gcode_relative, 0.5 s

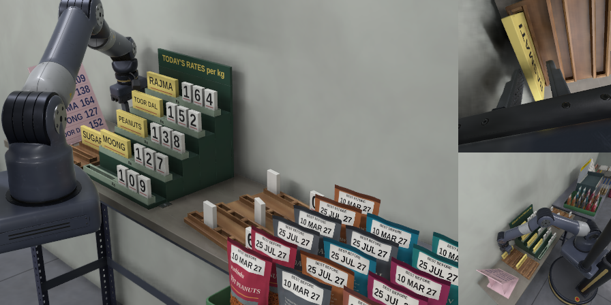R 443 527 75, 11 4 -99, -95 -29 -12, 36. Base. Camera -165 -1448 762, 40 84 -37, 90 -43 -2

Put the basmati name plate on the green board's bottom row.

G91 G1 X0.8 Y-0.1 Z-4.5 A0.0 B0.0 C0.0 S0.0
